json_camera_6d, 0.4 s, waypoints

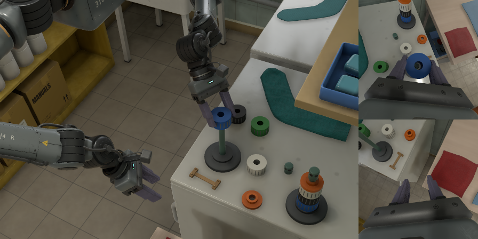R -65 175 1169, 60 49 63, 9 74 -66, 46. L 116 -6 1259, 39 89 23, -85 45 -29, 56. Base. Camera 1991, -9 -66 -75
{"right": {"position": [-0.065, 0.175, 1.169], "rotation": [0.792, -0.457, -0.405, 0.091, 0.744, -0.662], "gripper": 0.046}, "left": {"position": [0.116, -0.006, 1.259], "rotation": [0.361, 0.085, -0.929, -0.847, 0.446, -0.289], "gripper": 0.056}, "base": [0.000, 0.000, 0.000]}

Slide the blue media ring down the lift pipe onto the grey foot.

{"right": {"position": [-0.065, 0.175, 1.169], "rotation": [0.792, -0.457, -0.405, 0.091, 0.744, -0.662], "gripper": 0.045}, "left": {"position": [0.124, 0.055, 1.327], "rotation": [0.355, 0.088, -0.931, -0.851, 0.442, -0.283], "gripper": 0.052}, "base": [0.000, 0.000, 0.000]}
